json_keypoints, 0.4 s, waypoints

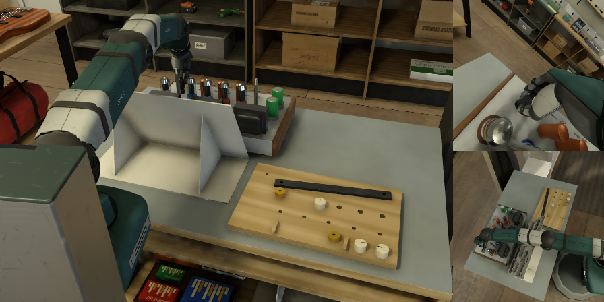R 836 9 106, -12 11 -99, 98 -15 -14, 17, tips 15 30 124, 24 62 125, 6 63 125. Base. Camera -436 -345 767, 80 13 -59, 14 -99 -3
{"arm": {"points": [850.8, -3.5, 224.3, 818.1, 11.9, 108.3, 854.5, 6.3, 103.3], "thumb": [15.1, 30.3, 123.8], "index": [24.3, 61.8, 124.8], "middle": [6.4, 63.3, 124.7]}, "base": [0.0, 0.0, 0.000]}

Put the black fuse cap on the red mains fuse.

{"arm": {"points": [849.0, -4.1, 219.3, 822.7, 9.9, 102.5, 844.5, 6.5, 99.3], "thumb": [16.6, 46.1, 118.8], "index": [23.2, 56.2, 123.2], "middle": [6.2, 55.7, 122.0]}}
